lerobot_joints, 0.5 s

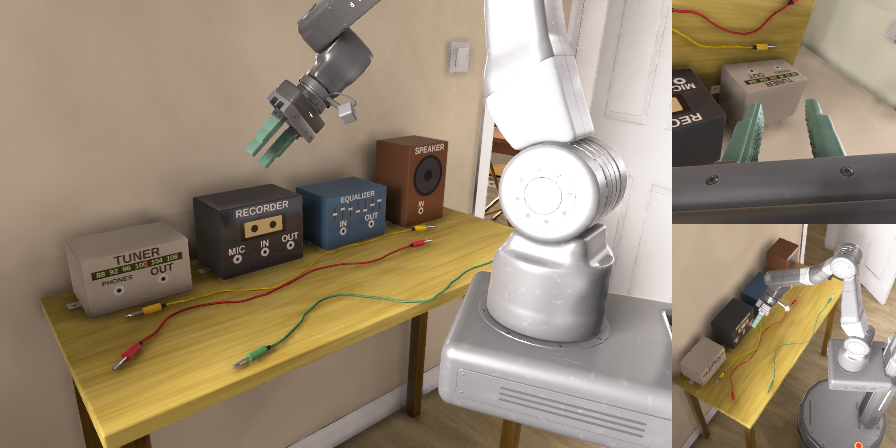R joints 20 25 94 54 54 -40, 537 -61 280, 49 51 -70, 1 81 59, 36. Torso joints 490. Camera 75 656 446, 38 -86 -33, -91 -41 1
{"j1.pos": 19.9, "j2.pos": 25.1, "j3.pos": 93.7, "j4.pos": 53.6, "j5.pos": 53.5, "j6.pos": -39.9, "grip.pos": 33, "t1.pos": 490.1}

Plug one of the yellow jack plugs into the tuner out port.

{"j1.pos": 10.9, "j2.pos": 26.0, "j3.pos": 91.4, "j4.pos": 47.4, "j5.pos": 50.5, "j6.pos": -49.6, "grip.pos": 33, "t1.pos": 490.1}
